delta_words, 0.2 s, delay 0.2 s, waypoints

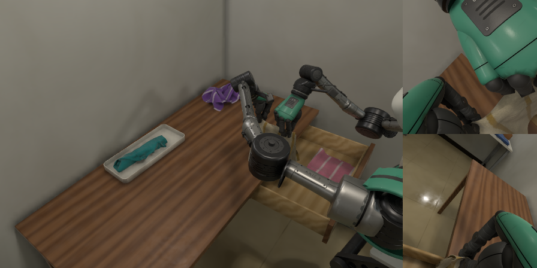R 281 708 877, 1 100 0, -76 1 -65, 0, tips 13 35 125, 22 47 124, 8 50 125, -10 43 56, -22 42 51. L 203 705 968, -1 100 1, -75 0 -66, 0, tips 13 -37 125, 22 -49 125, 5 -50 126, -10 -43 56, -22 -42 51. Base. Camera 1708, -2 62 78, 100 4 0

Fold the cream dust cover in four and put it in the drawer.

R left 1 up 1 near 2 tipaway 1t506533485i497487494m497486492r500499501l501499501 L up 1 near 3 tipaway 0t505469486i497515494m499515491r500500500l501500500 B499472475
